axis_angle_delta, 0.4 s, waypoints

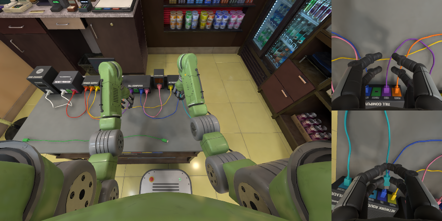R 591 -99 66, 1 0 -100, -40 92 0, 0, tips 19 -3 146, 18 5 146, -18 12 146, -18 -13 145. L 523 243 69, -2 0 -100, -1 100 0, 21, tips 18 18 147, 18 -18 147, -18 -19 146, -18 19 147. Base. Head 0 58. Camera 103 1 676, 53 0 -85, 0 -100 0

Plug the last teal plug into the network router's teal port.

right position: 3.7 -1.4 -1.7; rotation: 0.00 -0.01 -1.00 17.1; thumb: 0.0 3.1 -2.2; index: 0.0 -4.2 -3.3; middle: 0.0 -4.1 -2.9; ring: 0.0 4.1 -2.8
left position: 0.0 0.0 0.0; gripper: 2.1; thumb: 0.0 0.0 0.0; index: 0.0 -0.1 0.0; middle: 0.0 0.0 0.0; ring: 0.0 0.1 0.0
base: 0.0 0.0 0.0
head: -0.2 -0.1
